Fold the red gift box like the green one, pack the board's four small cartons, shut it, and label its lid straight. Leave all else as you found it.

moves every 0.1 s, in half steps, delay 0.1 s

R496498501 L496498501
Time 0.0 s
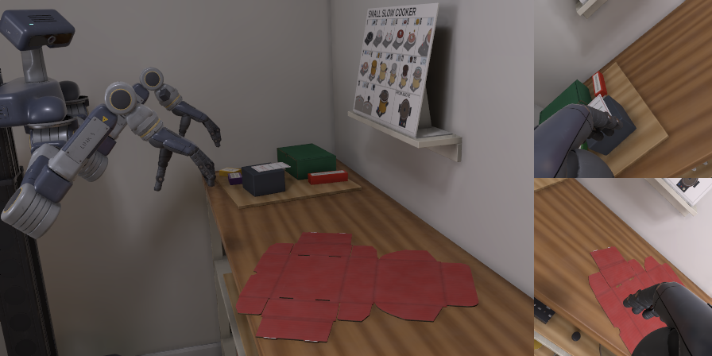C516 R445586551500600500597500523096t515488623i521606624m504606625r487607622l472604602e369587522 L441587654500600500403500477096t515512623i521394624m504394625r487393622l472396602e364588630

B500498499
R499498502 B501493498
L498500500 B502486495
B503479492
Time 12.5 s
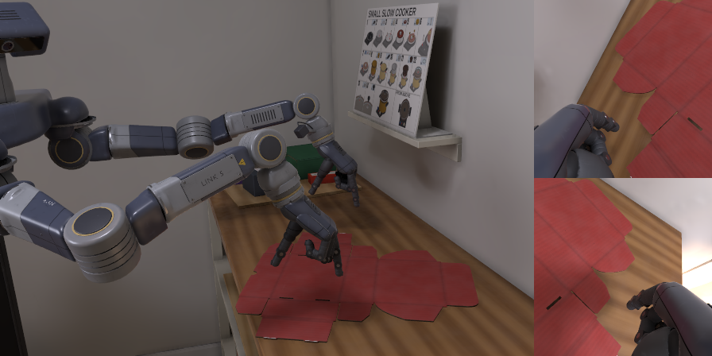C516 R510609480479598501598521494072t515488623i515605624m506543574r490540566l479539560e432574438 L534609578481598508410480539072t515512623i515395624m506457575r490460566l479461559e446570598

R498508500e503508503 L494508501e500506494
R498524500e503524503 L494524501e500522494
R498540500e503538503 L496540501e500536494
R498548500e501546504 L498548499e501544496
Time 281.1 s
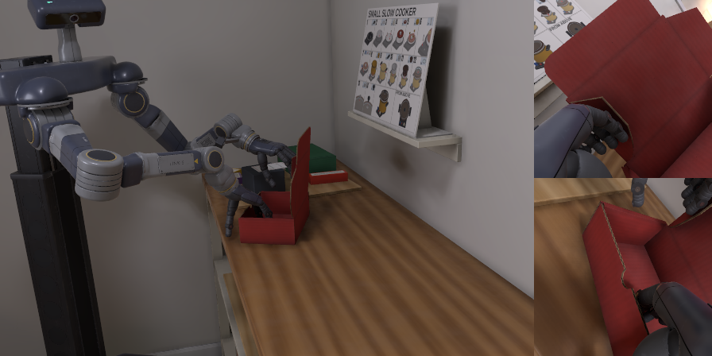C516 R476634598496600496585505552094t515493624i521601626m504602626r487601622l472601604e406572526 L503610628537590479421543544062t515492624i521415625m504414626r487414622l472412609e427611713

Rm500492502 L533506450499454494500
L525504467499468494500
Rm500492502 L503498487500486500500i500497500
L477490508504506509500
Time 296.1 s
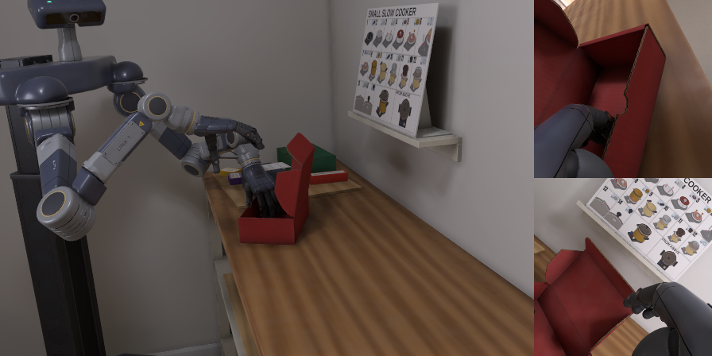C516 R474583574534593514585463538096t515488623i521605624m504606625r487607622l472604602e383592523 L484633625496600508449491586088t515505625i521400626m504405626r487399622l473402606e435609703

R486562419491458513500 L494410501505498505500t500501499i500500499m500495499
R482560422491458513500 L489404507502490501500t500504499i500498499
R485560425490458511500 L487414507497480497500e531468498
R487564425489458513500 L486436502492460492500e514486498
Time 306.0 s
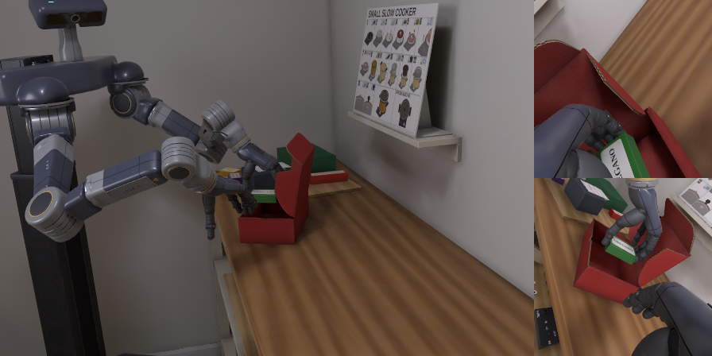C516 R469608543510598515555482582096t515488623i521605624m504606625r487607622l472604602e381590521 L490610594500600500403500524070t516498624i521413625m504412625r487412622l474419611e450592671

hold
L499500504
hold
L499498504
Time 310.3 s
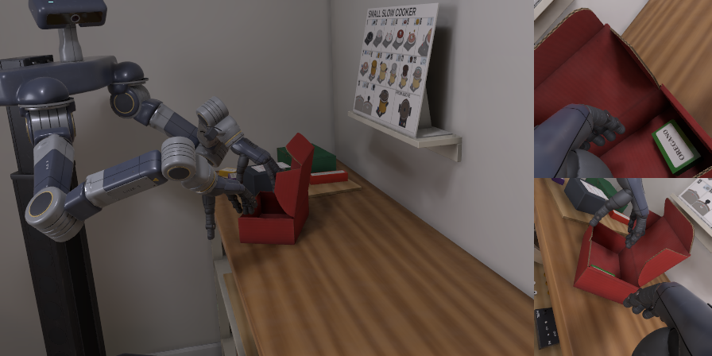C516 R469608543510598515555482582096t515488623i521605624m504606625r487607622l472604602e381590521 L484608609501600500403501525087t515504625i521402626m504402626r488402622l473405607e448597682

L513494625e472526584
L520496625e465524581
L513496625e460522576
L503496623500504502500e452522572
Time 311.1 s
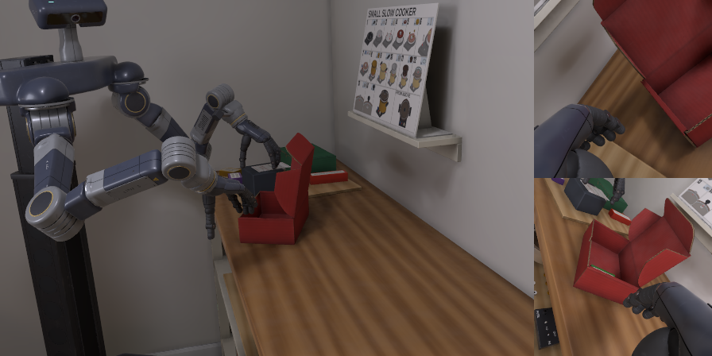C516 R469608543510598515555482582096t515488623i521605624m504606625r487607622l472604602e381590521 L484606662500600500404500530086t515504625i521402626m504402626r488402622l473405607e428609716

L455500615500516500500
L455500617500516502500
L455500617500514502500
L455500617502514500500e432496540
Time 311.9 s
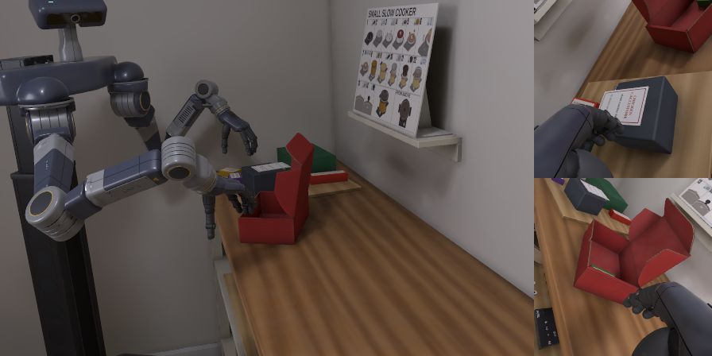C516 R469608543510598515555482582096t515488623i521605624m504606625r487607622l472604602e382590521 L465606712500600500414500551086t515504625i521402626m504402626r488402622l473405607e395613732

L457500614500514500500e467480525
L455500615502514500500
L463500590502512500500
L482500542
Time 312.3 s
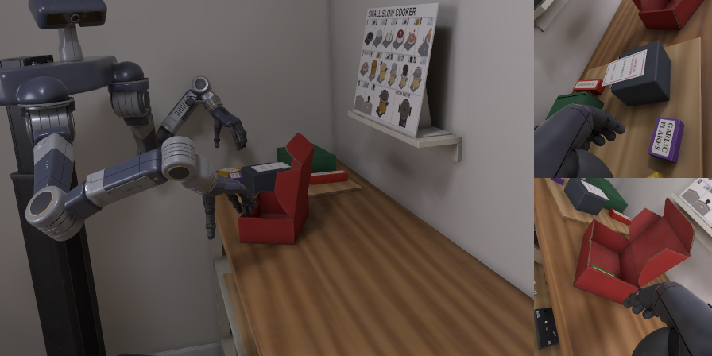C516 R469608543510598515555482582096t515488623i521605624m504606625r487607622l472604602e382590521 L456606738500600500420500559086t515504625i521402626m504402626r488402622l473405607e387609737

hold
hold
hold
hold
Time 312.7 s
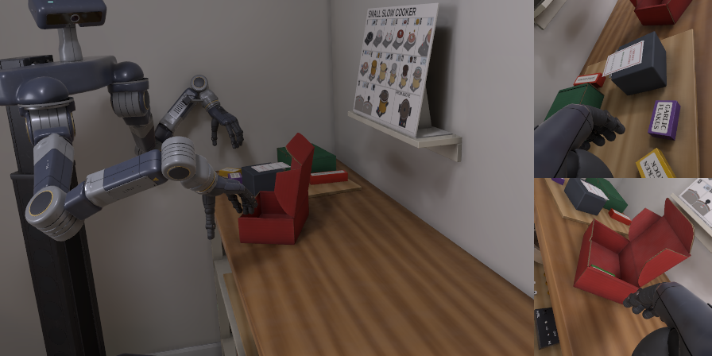C516 R469608543510598515555482582096t515488623i521605624m504606625r487607622l472604602e382590521 L454606743500600500421500562086t515504625i521402626m504402626r488402622l473405607e386608738

hold
L498500499
hold
L500500498
hold
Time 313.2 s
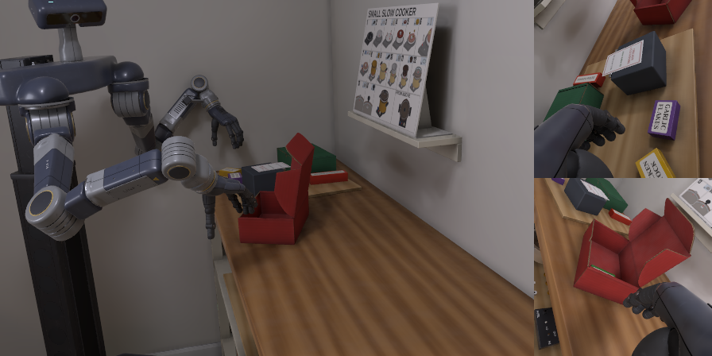C516 R469608543510598515555482582096t515488623i521605624m504606625r487607622l472604602e382590521 L454607743500600500421500562086t515504625i521402626m504402626r488402622l473405607e386608738

hold
L499532496
L502564491500498500500
L504574491
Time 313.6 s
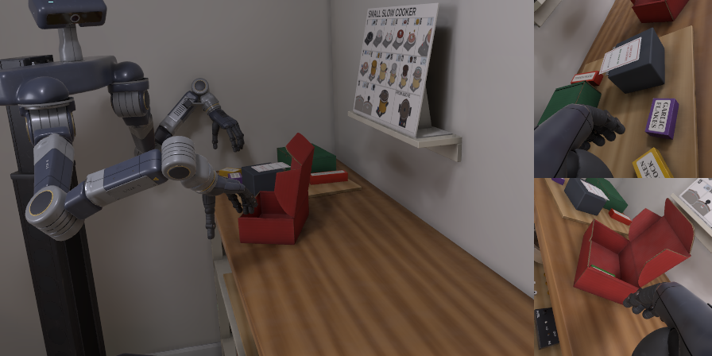C516 R469608543510598515555482582096t515488623i521605624m504606625r487607622l472604602e382590521 L454612742500600500421500561086t515504625i521402626m504402626r488402622l473405607e386610737

L502572493
L500566498e497532455
L498558500e508530452
L498542500e511522462
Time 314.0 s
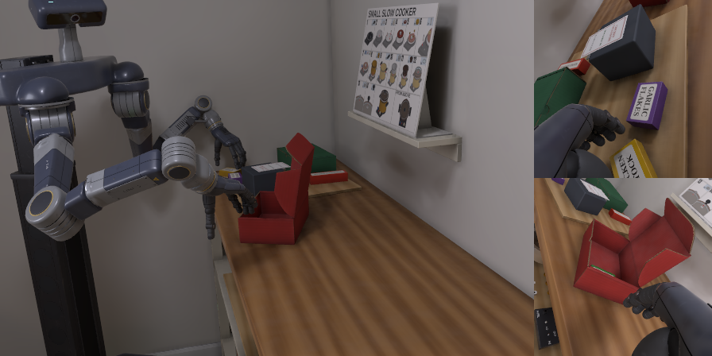C516 R469608543510598515555482582096t515488623i521605624m504606625r487607622l472604602e382590521 L455627741500600500421500561086t515504625i521402626m504402626r488402622l473405607e384617726

L498526499e508514475
L498512500
hold
L498498500
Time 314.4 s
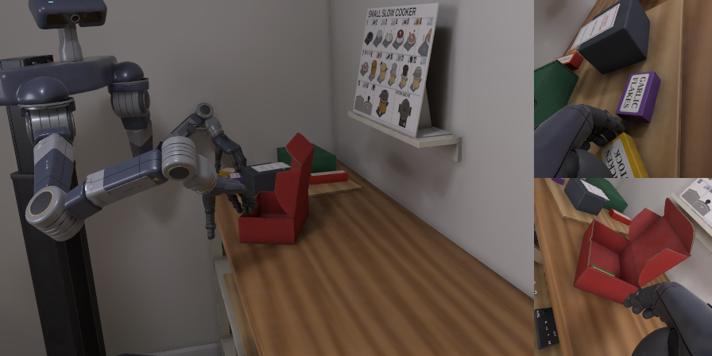C516 R469608543510598515555482582096t515488623i521605624m504606625r487607622l472604602e382590521 L455632741500600500421500561086t515504625i521402626m504402626r488402622l473405607e385621720

hold
Lt500497500i500504500m500504500r500504500l499505502
Lt500496500l499506502
Li500504500m500505500r500504500l499506502
Lt500497500i500504500m500505500r500504500l500503500
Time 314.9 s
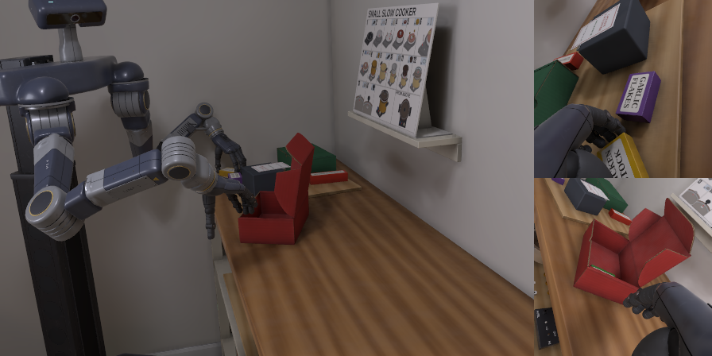C516 R469608543510598515555482582096t515488623i521605624m504606625r487607622l472604602e382590521 L455632741500600500421500561079t515500625i521406626m504406626r488406622l473414610e385621721

Lt500497500i500504500m500505500r500504500l500500499
Lt500497500i500504500m500505500r500505500l499498499
Lt500497500i500504500m500505500r500505500l499497498
Lt500497500i500504500m500505500r500505500l499497498
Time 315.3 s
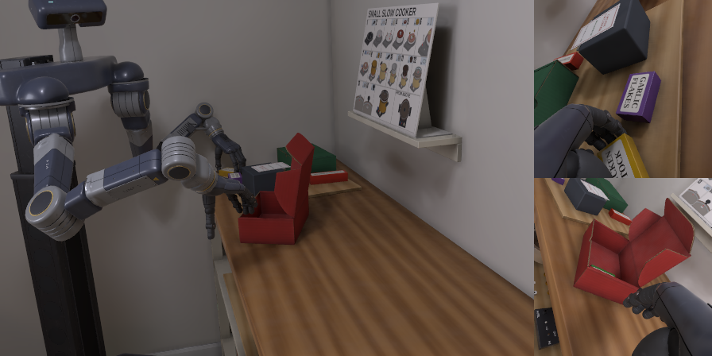C516 R469608543510598515555482582096t515488623i521605624m504606625r487607622l472604602e382590521 L455632741500600500421500561071t515497625i521411626m504412626r488411622l473417611e385621721

Lt500497500i500504500m500505500r500505500l499495498
Lt500502500i500504500m500500499r500505500l499492498
Lt499500500i500499500m500500499r500505500
Lt500494500i500501500m500501500r499500500
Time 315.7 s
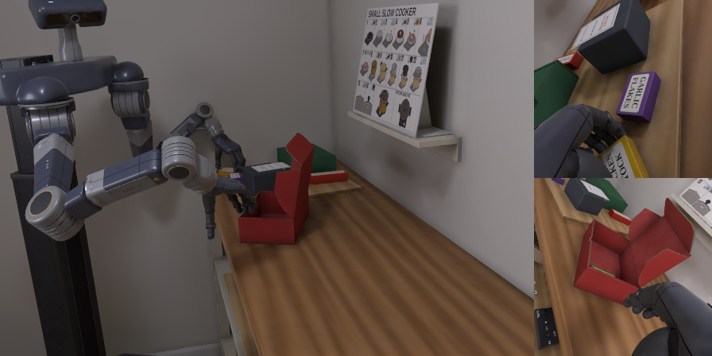C516 R469608543510598515555482582096t515488623i521605624m504606625r487607622l472604602e382590521 L455632741500600500421500561068t515498625i521415626m504415625r488416622l473413610e385621721

Lt500489500i500503500m500503500r500501500
Lt500487500i500505500
Lt500489500i500506500m500504500
Lt500489500i500507500m500505500
hold
Lr500503500
hold
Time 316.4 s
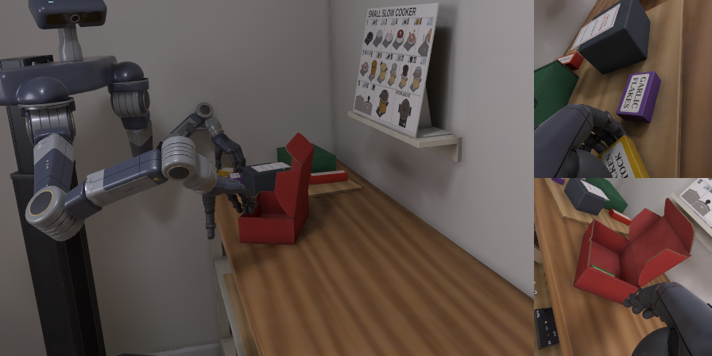C516 R469608543510598515555482582096t515488623i521605624m504606625r487607622l472604602e382590521 L455632741500600500421500561064t516495625i521415626m504416625r488416622l472410609e385621721

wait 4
L498496500
L498488500t499488500m500504499
L498468500
L500446498
L502424493500498500500
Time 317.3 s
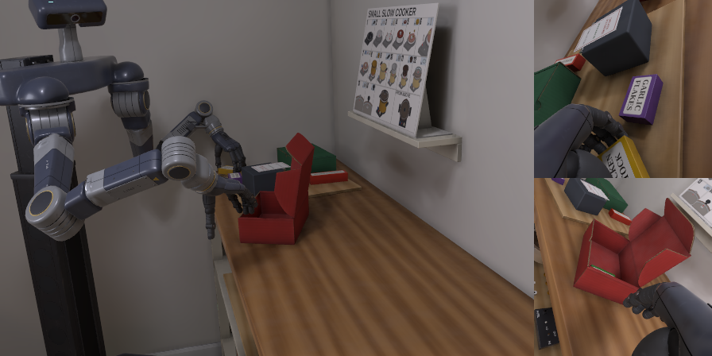C516 R469608543510598515555482582096t515488623i521605624m504606625r487607622l472604602e382590521 L455629741500600500421500561064t516495625i521415626m504416625r487417622l472410609e386620722

L505412480500496500500
L517432446500494500500
L530462414500490500500
L537482394500486500500e525510483
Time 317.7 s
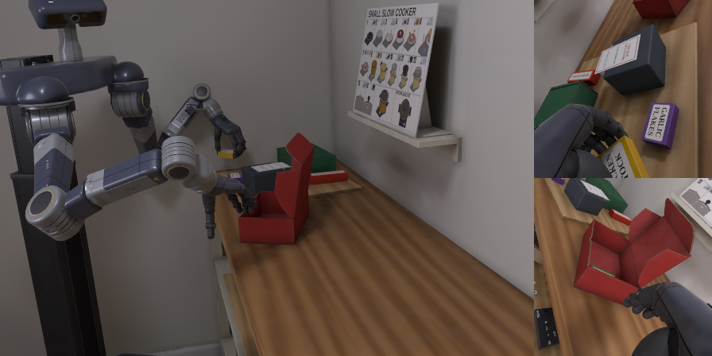C516 R469608543510598515555482582096t515488623i521605624m504606625r487607622l472604602e382590521 L457613735500600500419500559064t516495625i521415626m504416625r487417622l472410609e391616729

L541488384498484500500e528510480
L542490382498484500500e536506478
L543492384500486500500e543502481
L541492384500486498500e550498485
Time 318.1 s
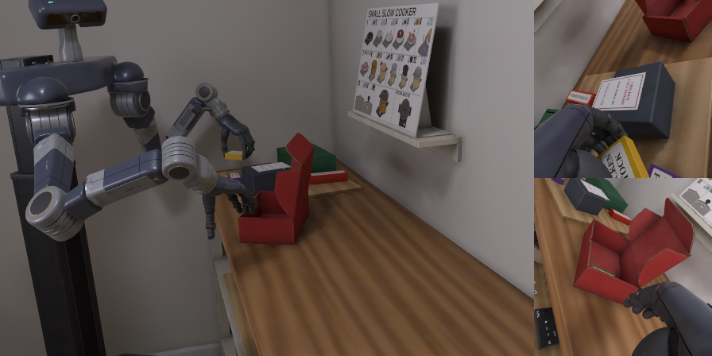C516 R469608543510598515555482582096t515488623i521605624m504606625r487607622l472604602e382590521 L466610710499600500413499549064t516495625i521415626m504416625r487417622l472410609e398618725

L541492384500484498500e559492489
L543490384500484498500
L543490384498486499500
L542492382498486499500
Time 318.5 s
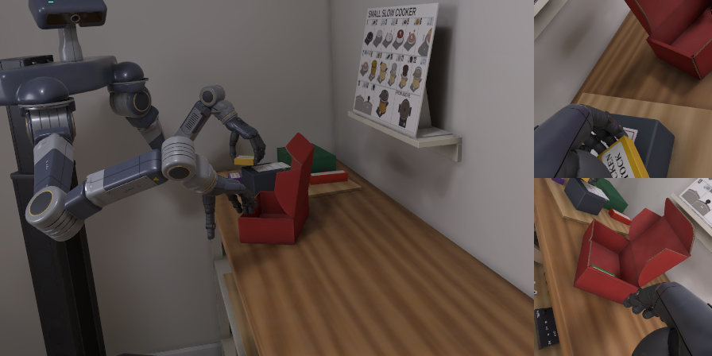C516 R469608543510598515555482582096t515488623i521605624m504606625r487607622l472604602e382590521 L477608682500600501407499538064t516495625i521415626m504416625r487417622l472410609e415614721

L540492382500484500500
L536492383500486500500
L530494383498488499500e577464445
L513496381498492499500e565468438
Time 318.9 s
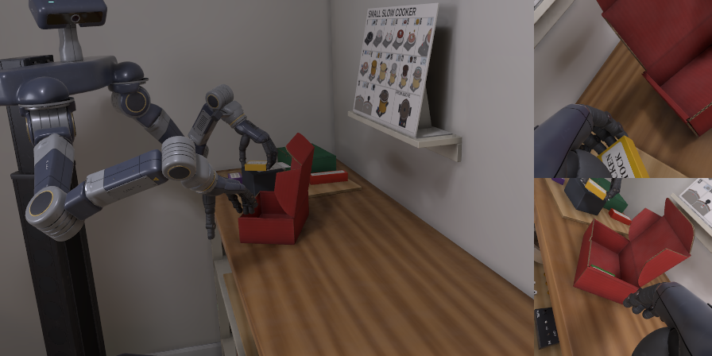C516 R469608543510598515555482582096t515488623i521605624m504606625r487607622l472604602e381590521 L486607656499600501404499528064t516495625i521415626m504416625r487417622l472410609e434607711

L496498379500494498500e556472428
L483502378e546476422
L481504379e537476418
L489504385e529476420
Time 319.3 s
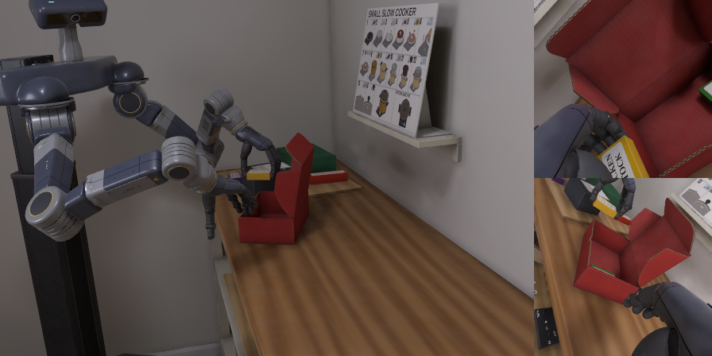C516 R469608543510598515555482582096t515488623i521605624m504606625r487607622l472604602e381590521 L486607632500600501403500524064t516495625i521415626m504416625r487417622l472410609e443602698

L499508393e524474424
L524512409
L543514427
L533508461
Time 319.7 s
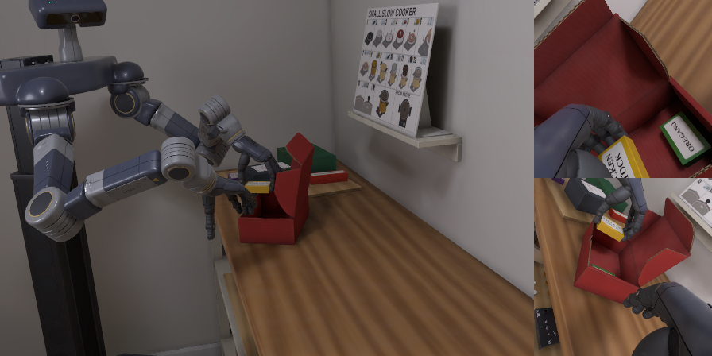C516 R469608543510598515555482582096t515488623i521605624m504606625r487607622l472604602e381590521 L487609608500600501403500524064t516495625i521415626m504416625r487417622l472410609e449596681

L512502491
hold
hold
hold
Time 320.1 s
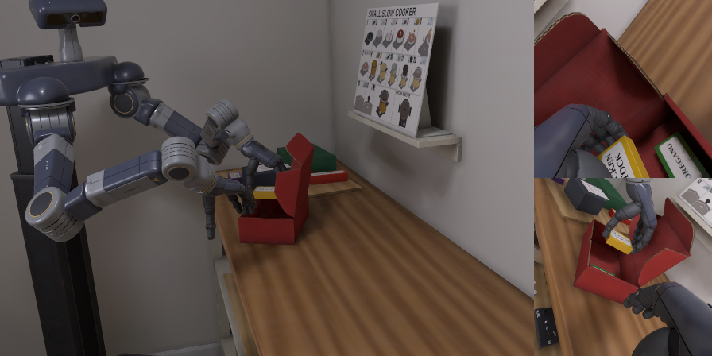C516 R469608543510598515555482582096t515488623i521605624m504606625r487607622l472604602e381590521 L492610602500600500403500524064t516495625i521415626m504416625r487417622l472410609e449594677

hold
L501498504
L500498506
L500498506
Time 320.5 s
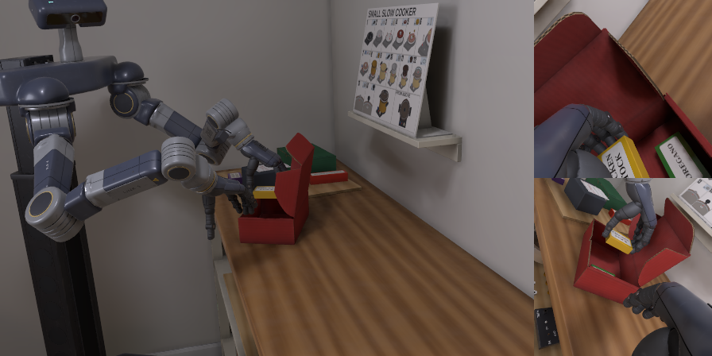C516 R469608543510598515555482582096t515488623i521605624m504606625r487607622l472604602e381590521 L492610602500600500403500524064t516495625i521415626m504416625r487417622l472410609e449595678

hold
Lt498488500
hold
L500516502
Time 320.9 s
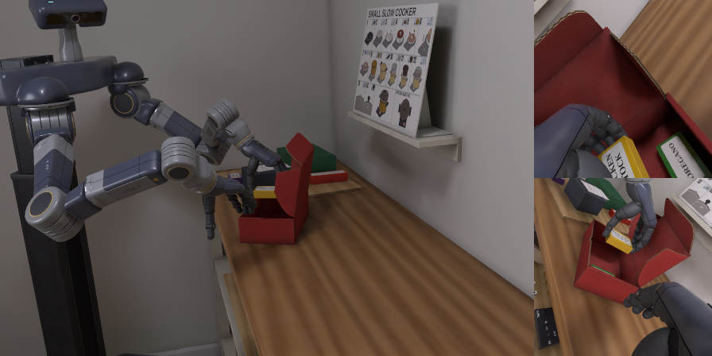C516 R469608543510598515555482582096t515488623i521605624m504606625r487607622l472604602e381590521 L492610603500600500403500524064t515495625i521415626m504416625r487417622l472410609e449595678

L504546501
L509566502
L506568500
L502564501e485522512
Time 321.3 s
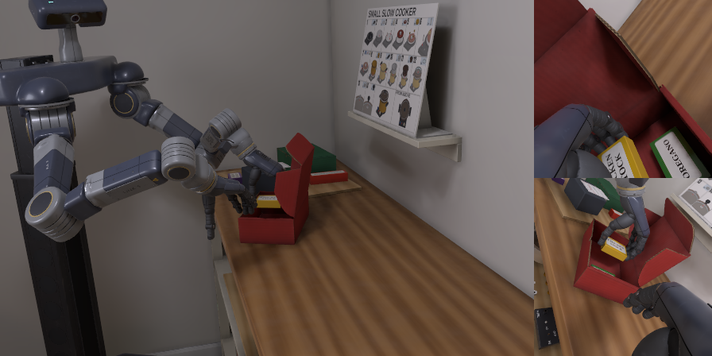C516 R469608543510598515555482582096t515488623i521605624m504606625r487607622l472604602e381590521 L493619603500600500403500524064t514495625i521416626m504416625r487416622l472410609e447599679

L500560502
L500548502t500488500i499505500
L500530502
L499514502
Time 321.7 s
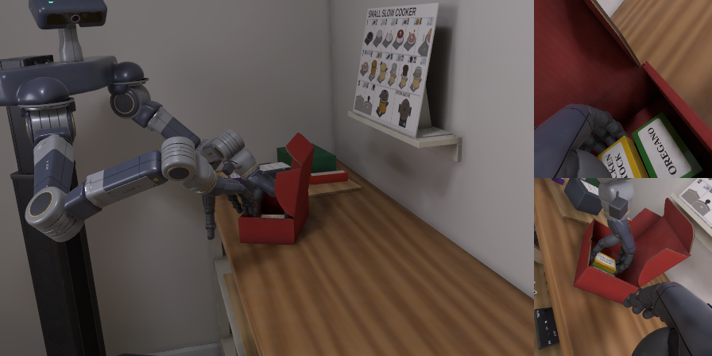C516 R469608543510598515555482582096t515488623i521605624m504606625r487607622l472604602e381590521 L494633603500600500403500524064t514495625i521416626m504416625r487416622l472410609e443604681

hold
hold
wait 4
L498496500t501488500
hold
